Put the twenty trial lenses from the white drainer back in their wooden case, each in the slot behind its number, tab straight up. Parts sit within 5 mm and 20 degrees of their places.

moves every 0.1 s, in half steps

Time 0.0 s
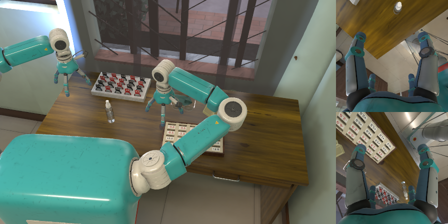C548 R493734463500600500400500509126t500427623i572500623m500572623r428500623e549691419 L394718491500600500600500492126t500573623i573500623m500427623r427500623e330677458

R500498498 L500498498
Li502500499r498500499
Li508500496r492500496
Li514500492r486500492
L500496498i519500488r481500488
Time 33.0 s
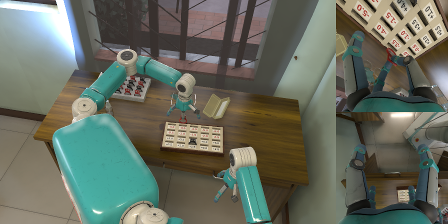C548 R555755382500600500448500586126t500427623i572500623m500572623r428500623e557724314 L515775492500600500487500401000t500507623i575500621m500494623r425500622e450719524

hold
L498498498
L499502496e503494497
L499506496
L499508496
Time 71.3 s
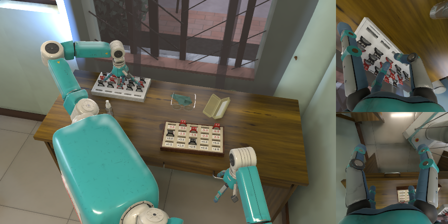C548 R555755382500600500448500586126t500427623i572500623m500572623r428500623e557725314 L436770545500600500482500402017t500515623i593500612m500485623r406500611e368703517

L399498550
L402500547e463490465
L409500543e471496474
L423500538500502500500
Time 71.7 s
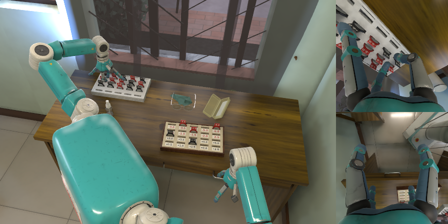C548 R555755382500600500448500586126t500427623i572500623m500572623r428500623e557724314 L415770556501600500481500402017t500515623i593500612m500485623r406500611e360700509

L437504529
L453506521
L472510513
L487510507
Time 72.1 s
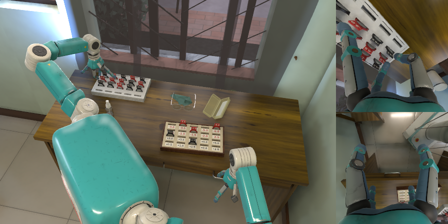C548 R555755382500600500448500586126t500427623i572500623m500572623r428500623e557724314 L402772562500600500480500402017t500515623i593500612m500485623r406500611e358699507

L494506501
hold
hold
hold
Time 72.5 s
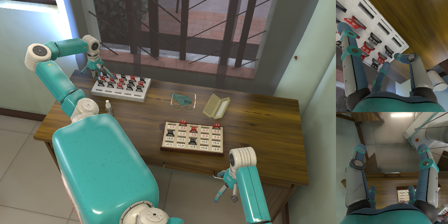C548 R555755382500600500448500586126t500427623i572500623m500572623r428500623e557724314 L401773562500600500480500402017t500515623i593500612m500485623r406500611e358699507

L502502508
L501510514
L501520514
L501528512t500497501m500504500r498500498
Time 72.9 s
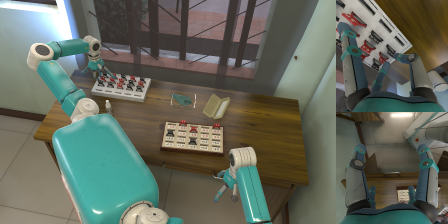C548 R555755382500600500448500586126t500427623i572500623m500572623r428500623e557724314 L402775565500600500480500402017t500515623i593500612m500485623r406500611e360700509

L499534506t500496501m500505500
L500534502t500495500m500505500
L500526500t500494500m500506500
L498516498t500494500m500506500
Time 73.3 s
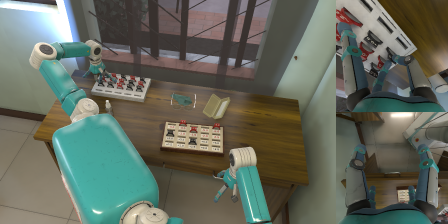C548 R555755382500600500448500586126t500427623i572500623m500572623r428500623e557724314 L402783566500600500480500402004t500509624i593500612m500491624r407500611e362701512

L498506498t500495500m500506500
Lt500498499m500503499
Lt500496497i502500498m500507495r498500498
L500500500t500493495i499500501m500511492r501500501
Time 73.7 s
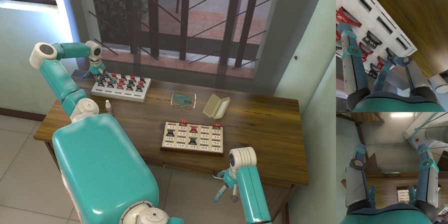C548 R555755382500600500448500586126t500427623i572500623m500572623r428500623e557724314 L402784566500600500480500402000t500507623i592500612m500493623r407500612e362701512

L500498500i497500503m500510493r504500503
L500490500t500493496i496500503m500510495r505500504
L500478500i495500503r505500504
L500460498i496500503r505500504
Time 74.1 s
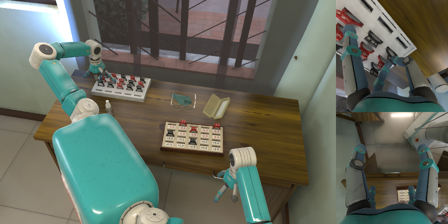C548 R555755382500600500448500586126t500427623i572500623m500572623r428500623e557724314 L402781566500600500480500402000t500506623i587500616m500493623r412500616e362701512

L502444498i495500503
L506432492i495500503
L517428486e489498488
L535438474i497500502e492502494
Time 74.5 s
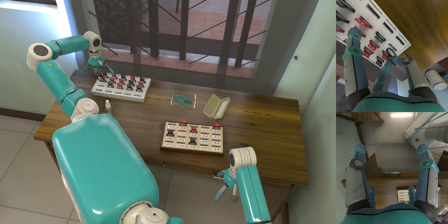C548 R555755382500600500448500586126t500427623i572500623m500572623r428500623e557724314 L405767563500600500480500402000t500506623i582500619m500493623r415500618e359699509

L551452462i497500502
L569466450
L582474438500498500500i499500500
L587482433
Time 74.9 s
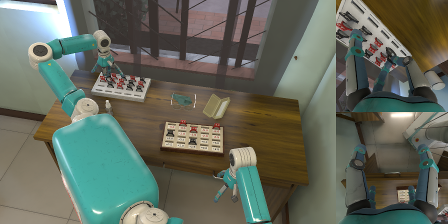C548 R555755382500600500448500586126t500427623i572500623m500572623r428500623e557724314 L420760552500600500481500402000t500506623i579500621m500493623r415500618e360699510

L587488433
L589490432500498500500i498500501m500511494
L589492432
L589492432
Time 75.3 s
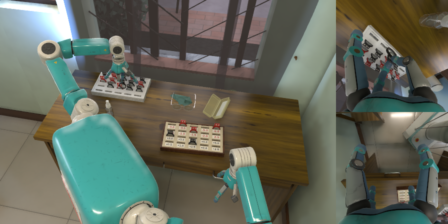C548 R555755382500600500448500586126t500427623i572500623m500572623r428500623e557724314 L438759539500600501482501402000t500506623i578500621m500493623r415500618e368702517

L589494432498498500500
L589496432
L589496432500498500500e586522546
L588496435e595516538
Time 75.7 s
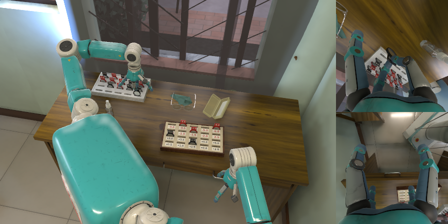C548 R555755382500600500448500586126t500427623i572500623m500572623r428500623e557724314 L457758524499600500483500401000t500506623i577500621m500493623r415500618e385707528

L589496432500498500500
L589498432
L588498435500498498500
L587498433
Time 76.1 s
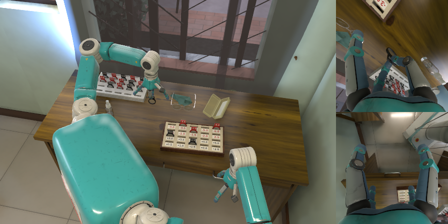C548 R555755382500600500448500586126t500427623i572500623m500572623r428500623e557724314 L477758510499600500484500401000t500506623i577500621m500493623r415500618e409710533

L589500432500498500500
L589504432500498500500e613508484
L589506432e607504476
L587508433502498498500e605504466
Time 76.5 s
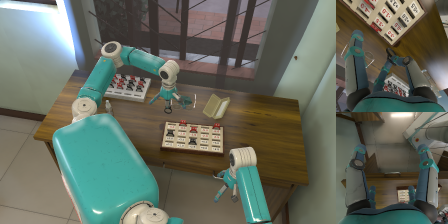C548 R555755382500600500448500586126t500427623i572500623m500572623r428500623e557724314 L499760493499600500485500401000t500506623i577500621m500493623r415500618e434712530

L587510433
L586516435500498498500
L584520436
L575526442
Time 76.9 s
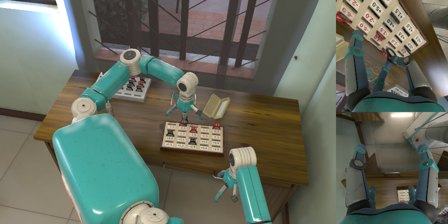C548 R555755382500600500448500586126t500427623i572500623m500572623r428500623e557725314 L518764479500600500487500401000t500506623i577500621m500493623r415500618e456715520

L563530453
L543536465
L526540478
L512536489500498500500
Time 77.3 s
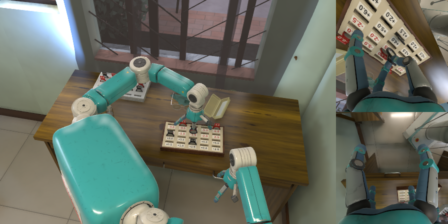C548 R555755382500600500448500586126t500427623i572500623m500572623r428500623e557725314 L527773472500600500487500401000t500506623i577500621m500493623r415500618e466720512

L503530497
L498516498
hold
L498498500
hold
